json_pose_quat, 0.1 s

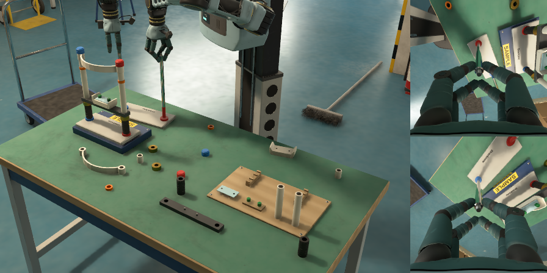R 459 -199 1025, 0 0 -100, 26 96 0, 8, tips 19 -12 130, 19 12 130, -19 5 128, -19 -6 128. L 334 -44 1025, 0 0 -100, 99 13 0, 8, tips 19 13 130, 19 -12 131, -19 -6 128, -19 5 128. Base. Camera 1052 1641 1787, -41 -75 -52, -88 48 0
{"right": {"position": [0.459, -0.199, 1.025], "rotation": [0.001, 0.132, 0.991, 0.002], "gripper": 0.008, "thumb": [0.019, -0.012, 0.130], "index": [0.019, 0.012, 0.130], "middle": [-0.019, 0.005, 0.128], "ring": [-0.019, -0.006, 0.128]}, "left": {"position": [0.334, -0.044, 1.025], "rotation": [0.001, 0.660, 0.751, 0.002], "gripper": 0.008, "thumb": [0.019, 0.013, 0.130], "index": [0.019, -0.012, 0.131], "middle": [-0.019, -0.006, 0.128], "ring": [-0.019, 0.005, 0.128]}, "base": [0.000, 0.000, 0.000]}

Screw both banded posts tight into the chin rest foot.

{"right": {"position": [0.457, -0.204, 1.026], "rotation": [0.001, 0.284, 0.959, 0.002], "gripper": 0.000, "thumb": [0.019, 0.000, 0.125], "index": [0.019, -0.006, 0.122], "middle": [-0.019, -0.007, 0.122], "ring": [-0.019, 0.006, 0.122]}, "left": {"position": [0.325, -0.044, 1.025], "rotation": [0.001, 0.810, 0.586, 0.001], "gripper": 0.000, "thumb": [0.019, 0.001, 0.125], "index": [0.019, 0.006, 0.123], "middle": [-0.019, 0.004, 0.123], "ring": [-0.019, -0.006, 0.122]}}
